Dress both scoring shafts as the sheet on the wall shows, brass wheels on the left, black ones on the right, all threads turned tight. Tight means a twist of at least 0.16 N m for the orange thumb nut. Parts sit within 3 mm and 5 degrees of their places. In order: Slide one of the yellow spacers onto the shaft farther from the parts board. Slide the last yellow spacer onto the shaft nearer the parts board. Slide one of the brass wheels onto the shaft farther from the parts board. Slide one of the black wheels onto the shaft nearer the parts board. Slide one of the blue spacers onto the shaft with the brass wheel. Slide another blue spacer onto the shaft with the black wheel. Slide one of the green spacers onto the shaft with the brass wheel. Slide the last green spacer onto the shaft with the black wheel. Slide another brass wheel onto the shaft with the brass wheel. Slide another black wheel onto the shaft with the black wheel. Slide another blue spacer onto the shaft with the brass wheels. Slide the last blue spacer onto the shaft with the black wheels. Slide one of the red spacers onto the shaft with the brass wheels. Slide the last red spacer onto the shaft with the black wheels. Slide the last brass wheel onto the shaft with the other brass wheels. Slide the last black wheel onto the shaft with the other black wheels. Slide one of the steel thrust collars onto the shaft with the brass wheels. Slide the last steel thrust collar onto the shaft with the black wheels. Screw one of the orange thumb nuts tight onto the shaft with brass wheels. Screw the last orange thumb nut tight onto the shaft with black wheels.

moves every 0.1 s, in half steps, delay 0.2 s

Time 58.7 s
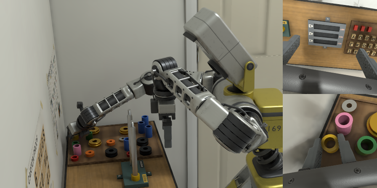C522 R413719699456570557579500562030e501659692 L511653555500600500502500400110e551622500

R551420455500484500500
R563430443502480499500e528436544
R566436438502478499500e530440537
R571438437499478498500
R571436437499478498500
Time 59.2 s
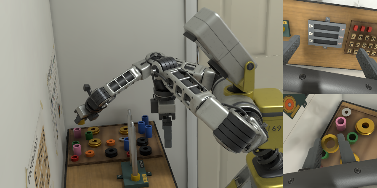C522 R424697688448569551570500572030e506642704 L511653555500600500502500400110e551622500

R568436437500478500500
R568436437500478500500
R569436436500478497500
R569436436500478497500
R568436437499478498500e522458499
